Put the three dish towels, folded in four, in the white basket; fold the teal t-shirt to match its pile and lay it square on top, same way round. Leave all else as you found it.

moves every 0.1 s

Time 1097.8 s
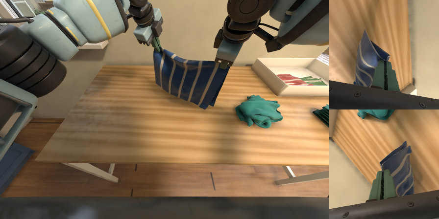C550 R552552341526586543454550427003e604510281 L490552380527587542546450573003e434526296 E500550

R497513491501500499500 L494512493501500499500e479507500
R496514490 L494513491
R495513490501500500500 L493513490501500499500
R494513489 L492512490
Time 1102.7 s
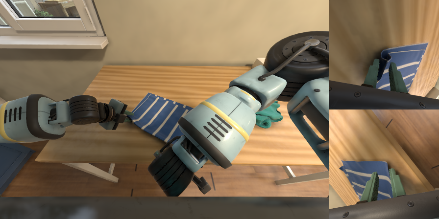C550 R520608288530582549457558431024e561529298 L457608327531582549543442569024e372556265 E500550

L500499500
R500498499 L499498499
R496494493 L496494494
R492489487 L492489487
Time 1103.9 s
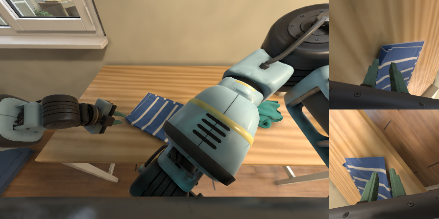C550 R515599279530582549457557431024e552521296 L452599319531582549543442569024e366552257 E500550

hold
R505498504499499501500 L500499502499499501500
R511497508498497502503 L499498503497499501503
R518495512496496503500 L499496505496498501500
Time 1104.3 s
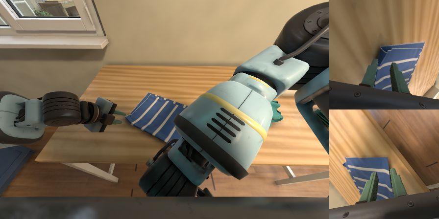C550 R518599282527584548458555428027e557520296 L451599320530583547543445571027e367551258 E500550

R523494514495495504500 L498495507496498501500
R525494516494494505500 L498495508495498501500
R526493516494494505503 L498495507495498501503
R526493516494495505500 L498495507495497502500
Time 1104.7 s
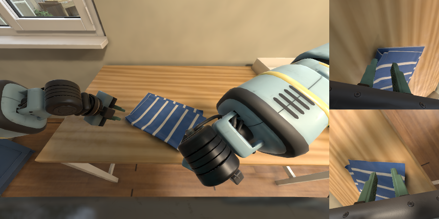C550 R529596288517589541460545420030e582517293 L450597323527587542541451577030e368549261 E500550

R525493516494495505500 L498494507495497502500
R525493517495494504500e553499476 L498494508495498501500
R525493516495494504503e550500473 L497494508495498501503
R525493516494494505500e547504470 L498494507495498501500
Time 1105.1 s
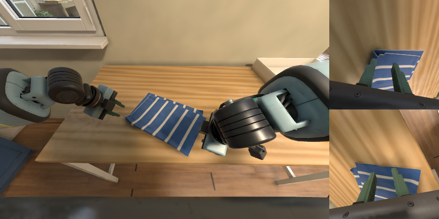C550 R539593295507594534465534413033e606518283 L449594326524590535539457582033e371548265 E500550

R526493516494495505500 L498495507495497502500
R526492516495495504500 L498495508495497502500
R526493516495494504503 L498495507494498501503
R525493515494494504500 L497494507495498501500
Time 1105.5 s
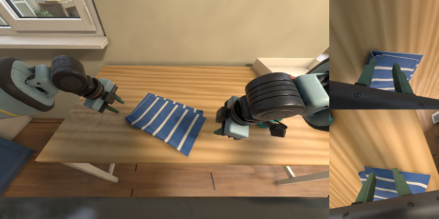C550 R550590302498597526470524408036e623521270 L448592329522593529537465586036e374546269 E500550

R525493515494494504500 L498494507495498501500
R525492516495494505500 L498494507495497502500e508492509
R526493515494495505503 L498495507495497502503
R526493515494495504500 L498495507495498501500
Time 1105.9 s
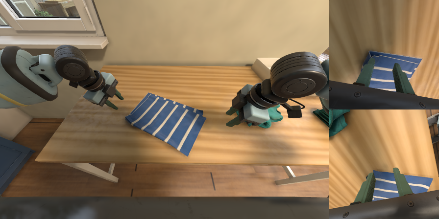C550 R561587309488598516476513404039e632525260 L447589332518596522534473590039e377543272 E500550

R524493515495494504500e508503488 L498494507495498501500
R519494512496495503500e505500492 L498495506496498501500
R514496508497497502500 L499497504497499501500
R508498504498498501500
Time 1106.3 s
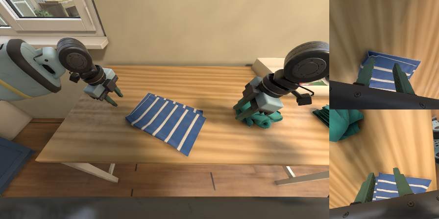C550 R568585313483598510482506402039e634527257 L447587334517597517532478592039e379542275 E500550

hold
L499500500
L499499500500499500500
hold
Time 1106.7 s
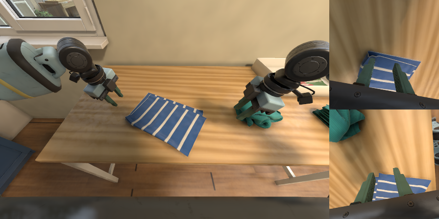C550 R569585314483598509483506402039e634527256 L447587334517597517532478592039e380542275 E500550

L500500500
R499501501500501500500
R494504503500503499500
R489508504499505498500
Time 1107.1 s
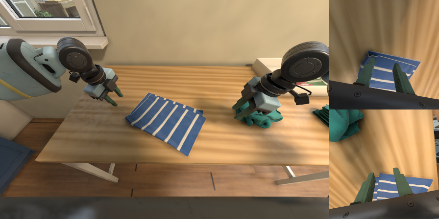C550 R567586315484598509480506402039e633527258 L447587334517597517532478592039e379542275 E500550

R485511505497507498500
R483513507497509497500
R481515508497510496500
R480515508497510496500
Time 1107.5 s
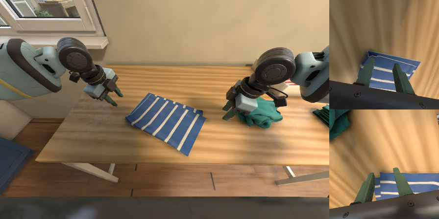C550 R561591317490599507469503405039e627525267 L447587334517597517532478592039e380542275 E500550

R479516507497510497500e478496524
R479515507497510497497
R481515507497510496500
R483515507497510496500
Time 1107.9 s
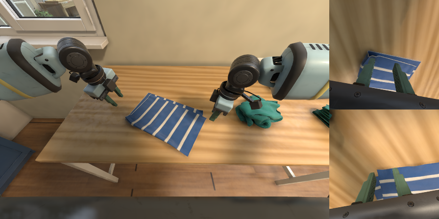C550 R551598321497600502453501412036e616525278 L447587334517597517532478592039e380542275 E500550

R486515506498508497500
R489515504498506498500
R493513502
R496512501500501500500
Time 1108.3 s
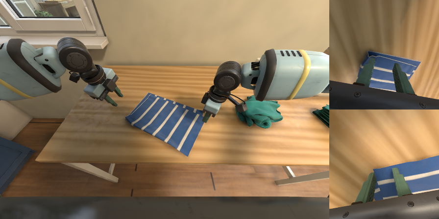C550 R547605322500600500446500416036e610527283 L447587334517597517532478592039e380542275 E500550

R498511500
R499509500
R500505500
hold
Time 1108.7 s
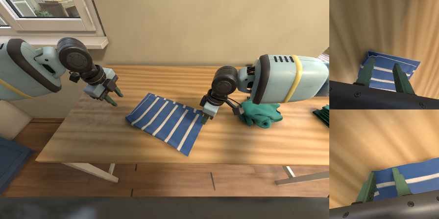C550 R547608322500600500446500416036e609529284 L447587334517597517532478592039e380542275 E500550

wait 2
R500501500
R500502501e497496501
R500503500e498498501
R500503500
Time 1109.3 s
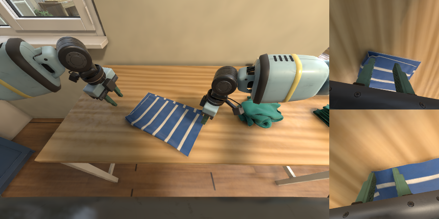C550 R547608322500600500446500416036e609528284 L447587334517597517532478592039e380542275 E500550

R500504500
R500506499
R500504500
R500504500
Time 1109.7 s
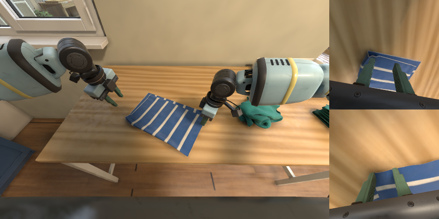C550 R547610322500600500446500416036e609530285 L447588334517597517532478592039e380542275 E500550

R500504500
R500504500
R500505500
R500505500
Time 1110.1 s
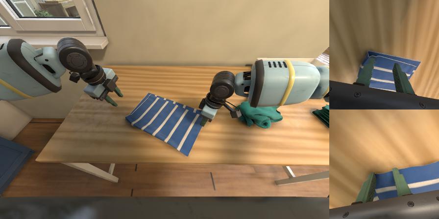C550 R547612322500600500446500416036e608531285 L447587334517597517532478592039e380542275 E500550

R500503500
R500500500
hold
hold
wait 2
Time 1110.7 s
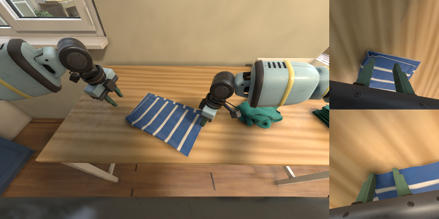C550 R547612322500600500446500416036e608531285 L447587334517597517532478592039e380542275 E500550

hold
hold
R500502500
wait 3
R500503500
R500503500500500500492
hold
hold
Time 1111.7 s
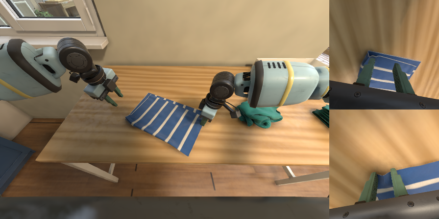C550 R547612322500600500446500416028e608531285 L447587334517597517532478592039e380542275 E500550

R501502500
R501502500500500500493
hold
hold
R500503500
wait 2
